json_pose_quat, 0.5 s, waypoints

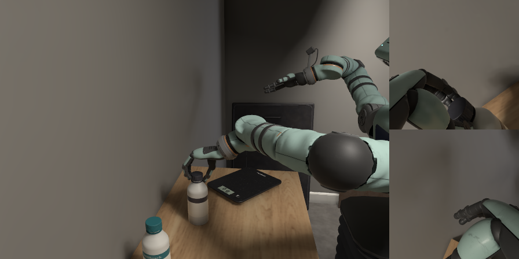R 404 -253 1284, 85 50 -16, 40 -81 -42, 81, tips 13 -10 103, 18 89 104, 3 90 105. L 612 122 1095, 31 -7 -95, -95 -11 -30, 28, tips 13 -16 105, 18 -58 106, 4 -57 105. Camera 439 844 1464, 22 -93 -30, -97 -22 -4
{"right": {"position": [0.404, -0.253, 1.284], "rotation": [0.304, -0.761, -0.035, -0.573], "gripper": 0.081, "thumb": [0.013, -0.010, 0.103], "index": [0.018, 0.089, 0.104], "middle": [0.003, 0.090, 0.105]}, "left": {"position": [0.612, 0.122, 1.095], "rotation": [0.079, -0.732, 0.661, -0.143], "gripper": 0.028, "thumb": [0.013, -0.016, 0.105], "index": [0.018, -0.058, 0.106], "middle": [0.004, -0.057, 0.105]}}

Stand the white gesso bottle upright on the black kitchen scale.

{"right": {"rotation": [0.304, -0.760, -0.035, -0.573]}, "left": {"position": [0.610, 0.120, 1.117], "gripper": 0.012, "thumb": [0.014, -0.035, 0.100], "index": [0.017, -0.046, 0.102], "middle": [0.004, -0.049, 0.103]}}
